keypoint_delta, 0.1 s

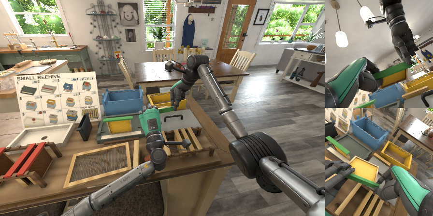R 56 326 496, -11 93 -34, -33 29 90, 0, tips 15 37 124, 16 55 125, 6 45 62, -10 43 56, -22 42 51. L -41 329 462, -16 37 92, 15 93 -35, 0, tips 15 -40 123, 21 -54 124, 5 -54 125, -13 -55 120, -28 -53 110. Base. Head -8 32. Camera 1438, 0 55 83, 100 0 0

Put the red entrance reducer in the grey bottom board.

R500497501500501501500500501t504520492i504477489m500500500r500500500l501499501 L500500500500503498498495501t502479491i499511495m500509495r500501500l500500500 B500500500 E500501
